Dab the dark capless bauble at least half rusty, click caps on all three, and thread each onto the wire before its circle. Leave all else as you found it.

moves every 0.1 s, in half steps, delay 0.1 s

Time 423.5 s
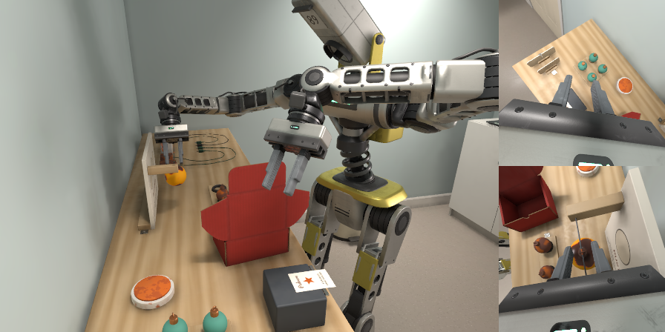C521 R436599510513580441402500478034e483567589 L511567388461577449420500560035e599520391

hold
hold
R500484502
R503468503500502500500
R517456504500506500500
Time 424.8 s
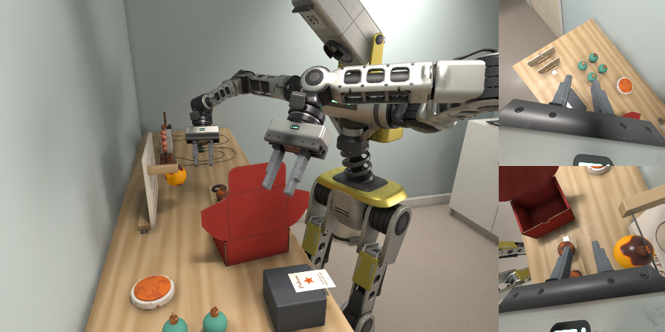C521 R462602509505580440400500490037e493545604 L511567388461577449420500560035e599520391

R567558494500502500500
R550544494
R532528496
R516514498
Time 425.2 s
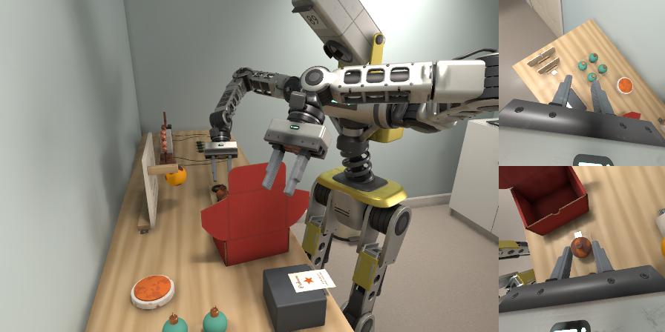C521 R477615507505580440400500492037e493545604 L511567388461577449420500560035e599520391

hold
hold
hold
R501512494
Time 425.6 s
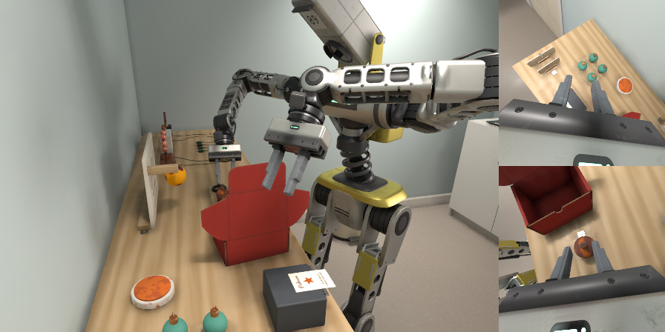C521 R478616507505580440400500492037e493545604 L511567388461577449420500560035e599520391

R501526485
R502536481
R501538479
R503534485
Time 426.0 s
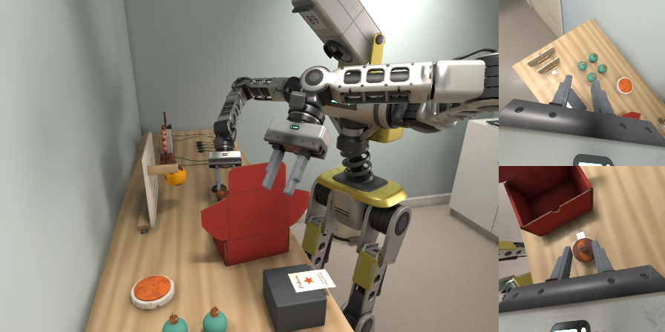C521 R478622504505580440400500492037e492553603 L511567388461577449420500560035e599520391

R502526491
R501514498
hold
hold
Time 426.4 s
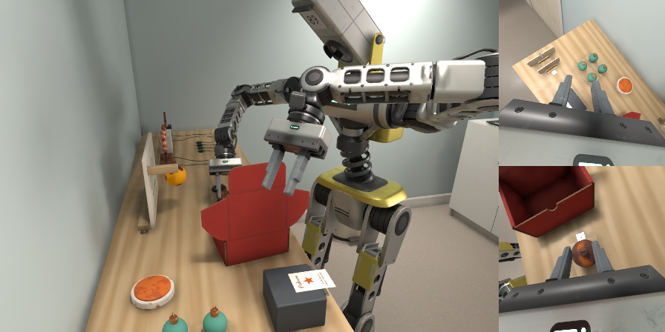C521 R478627502505580440400500492037e492560601 L511567388461577449420500560035e599520391

R500500500500500500463
hold
hold
hold
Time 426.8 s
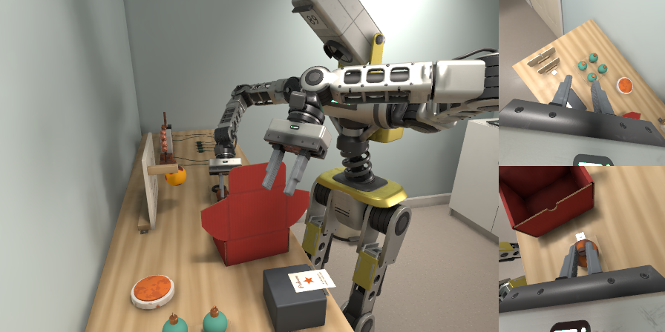C521 R478627502505580440400500492016e492560602 L511567388461577449420500560035e599520391

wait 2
R500484500
R498464500
R485446508
R472434519500498500500
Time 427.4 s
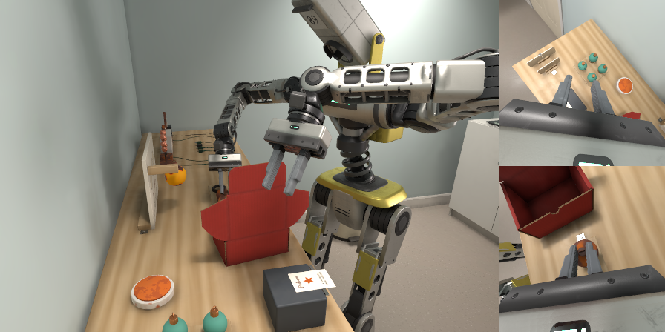C521 R478622502505580440400500492016e492558602 L511567388461577449420500560035e599520391

R453434536500496500500
R440442551500496500500
R441458570498496500500
R448474582498496500500
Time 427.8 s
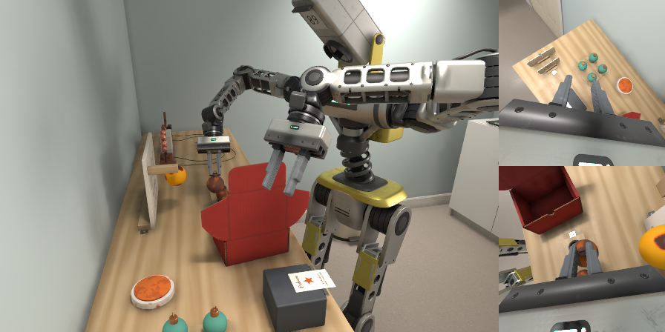C521 R467608511506580441401500490016e494542604 L511567388461577449420500560035e599520391

R452486590500496500500
R457494595500494498500
R457496597500494500500
R457494595500494500500
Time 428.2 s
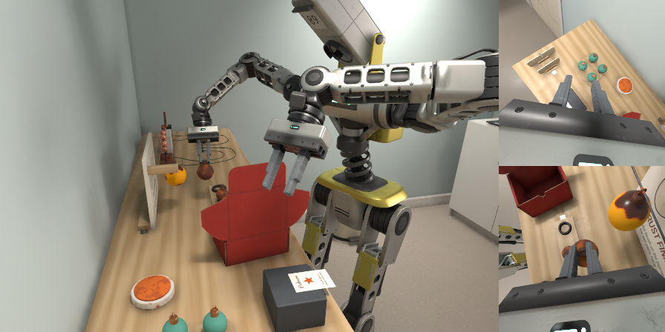C521 R457606532508580440401500486016e500529607 L511567388461577449420500560035e599520391

R459494594500494500500
R459496594500494500500
R457496595502494500500
R457496595502494500500
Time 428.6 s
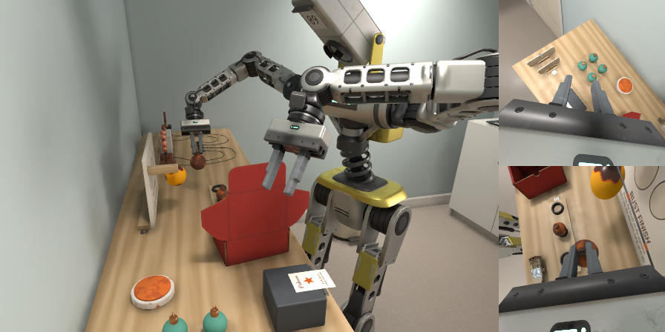C521 R446604555511580440402500482016e502529608 L511567388461577449420500560035e599520391

R455496593
R449492586500496500500
R431486564500496502500
R417484540
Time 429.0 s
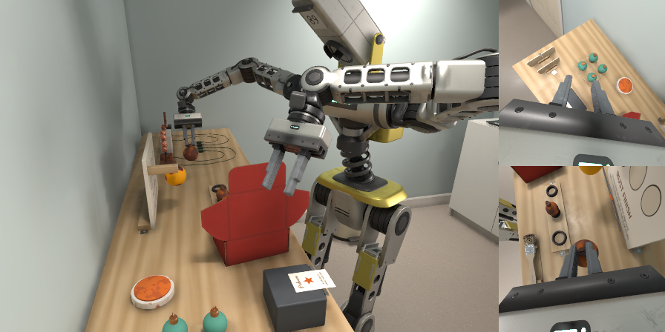C521 R437602572513580441402500479016e499534608 L511566388461577449420500560035e599520391

R427486503502500500500
R446490472
R471492458
R495496460
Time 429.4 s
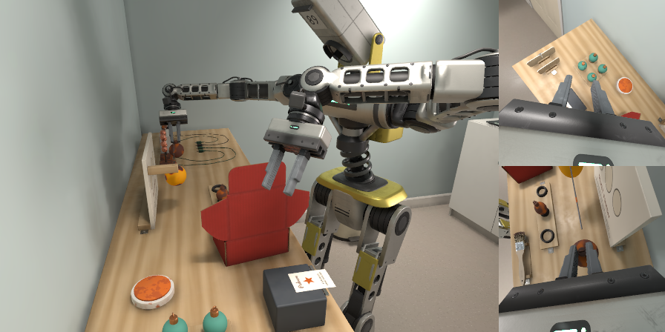C521 R423599570513580441402500478016e488554598 L511567388461577449420500560035e599520391

R505498476
R502500491
hold
hold
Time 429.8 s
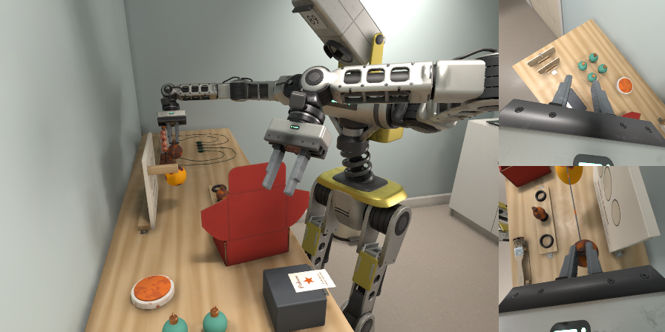C521 R423599567513580441402500478016e488554599 L511567388461577449420500560035e599520391

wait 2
R501500496
R500500492
R502500489
R502500489
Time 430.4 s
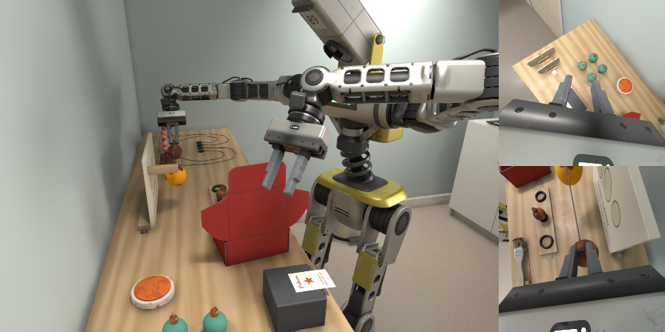C521 R423599566513580441402500478016e488554599 L511567388461577449420500560035e599520391

R502500491
R502500491
R502500491
R502500491
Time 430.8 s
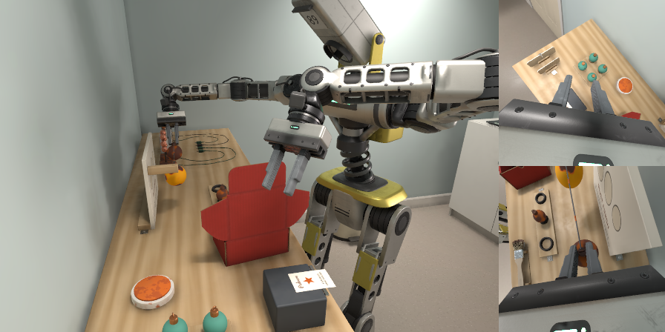C521 R424599564513580441402500478016e489553600 L511567388461577449420500560035e599520391

R504500491
R504500491
R501500494
hold
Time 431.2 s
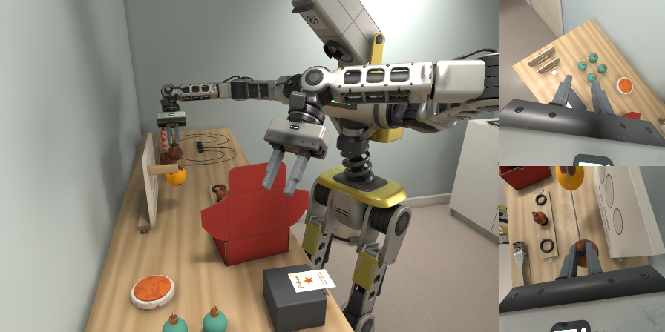C521 R424599562513580441402500478016e489553600 L511567388461577449420500560035e599520391

hold
hold
R505498485
R508498465
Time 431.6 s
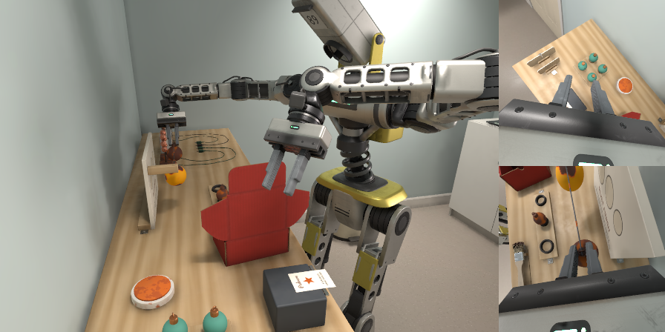C521 R424599561513580441402500478016e489553600 L511567388461577449420500560035e599520391

R513500441
R517502424
R519500415
R519500415
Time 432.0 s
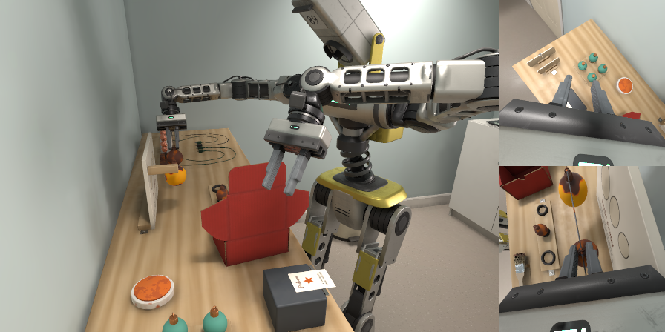C521 R428599547513580442402500478016e489552601 L511567388461577449420500560035e599520391

R515500426
R511500444
R508500465
R506500480498500500518
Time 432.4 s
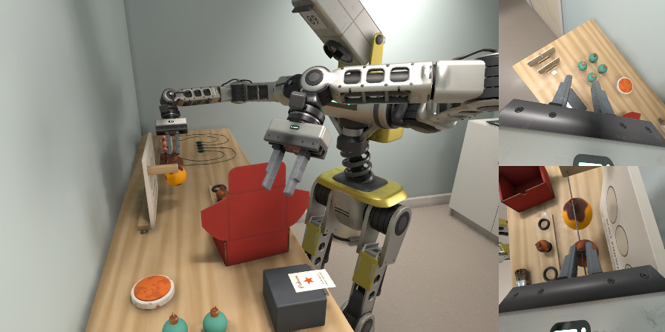C521 R431599532513580441402500478016e488556598 L511567388461577449420500560035e599520391

hold
hold
hold
hold
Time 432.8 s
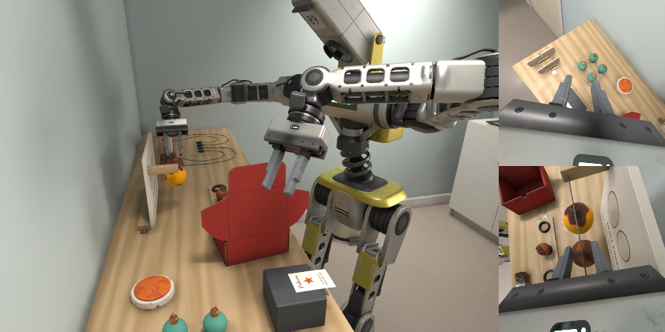C521 R431599531513580441402500478034e488556598 L511567388461577449420500560035e599520391

R500500500
hold
hold
R499482502
R502464501
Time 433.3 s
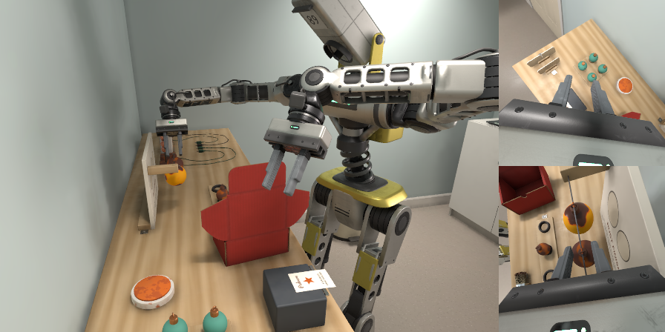C521 R431599531513580441402500478034e488556598 L511567388461577449420500560035e599520391

R525460492502496500500
R552468475500490500500
R577488461500486500500
R591508451500482500500
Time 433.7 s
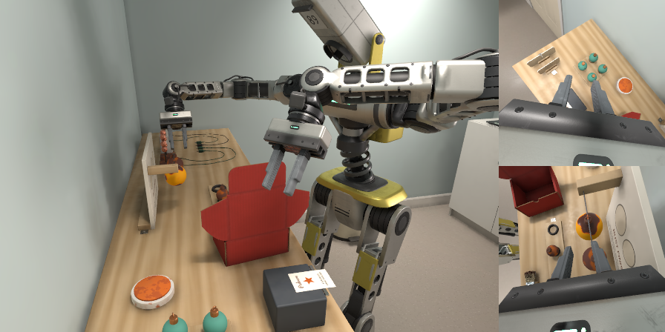C521 R439592528515580442404499474034e489552600 L511567388461577449420500560035e599520391

R598524454500478498500
R596538465500476498500
R588558491500474500500
R574574517498472500500
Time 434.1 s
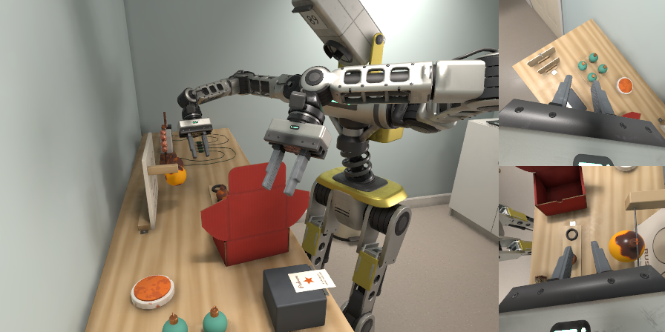C521 R460598519525580446409500458034e492547603 L511567388461577449420500560035e599520391

R551580539498474499500
R533578550500476500503
R519562543500482500500
R511542530500488500500
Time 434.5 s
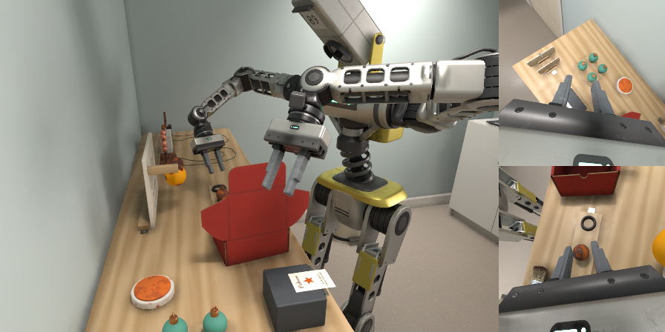C521 R470615528535580451419500442034e494543605 L511567388461577449420500560035e599520391

R504522516
R501506506502498500500
hold
hold
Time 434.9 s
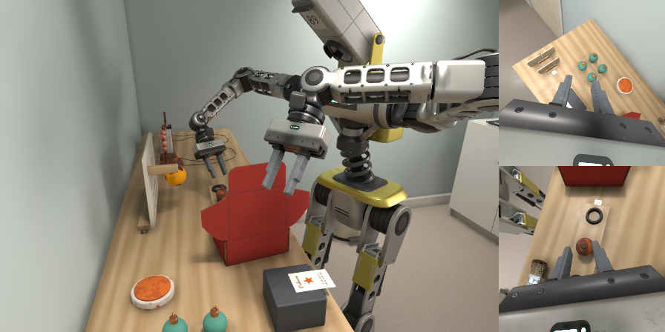C521 R471619531537580453421500439037e494544605 L511567388461577449420500560035e599520391

hold
hold
R504512493500502500500
R509526487
R513536485500504500500
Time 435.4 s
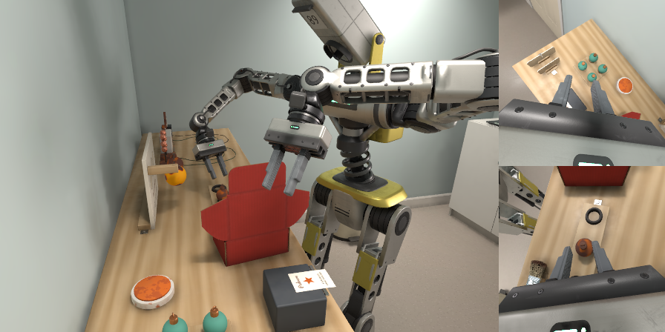C521 R471621530537580452421500439037e494544605 L511567388461577449420500560035e599520391

R511538485
R507534488
R504526493
R503514497
